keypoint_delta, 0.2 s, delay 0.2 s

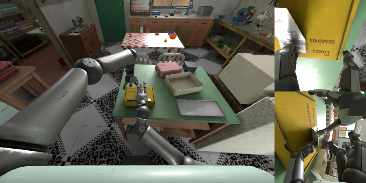R 30 530 457, 0 35 94, -1 -94 35, 9, tips 0 -17 146, 23 81 143, 0 9 147, -23 82 143. L -42 576 544, 6 100 1, -100 6 4, 126, tips 0 76 145, 23 -75 146, 0 -75 146, -23 -75 146. Base. Head 0 49. Camera 661, 0 75 66, 100 0 0

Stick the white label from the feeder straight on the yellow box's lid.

R500488508500501506499444512t500485497i500519488m500513500r500519488 L504508499490494497491505500t500499500i500502500m500503502r500503501 B500500500 E500500
